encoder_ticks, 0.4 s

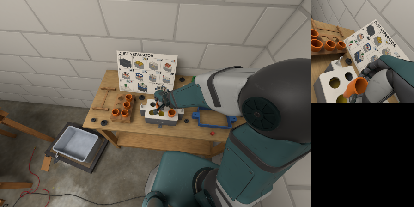R joints -43 13 137 -7 0, 368 308 200, 0 0 -100, 73 68 0, 38, tips 16 20 125, 21 72 125, 4 74 125. Torso joints 709. Base. Head 21 58. Camera 4 197 826, 49 19 -85, 35 -94 0
1559,2192,3608,1971,2052,38,16,20,125,21,72,125,4,74,125,709,0,0,2048,2283,2711

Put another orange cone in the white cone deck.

1575,2323,3623,1824,2044,24,17,34,122,20,63,123,4,68,124,709,0,0,2048,2283,2711
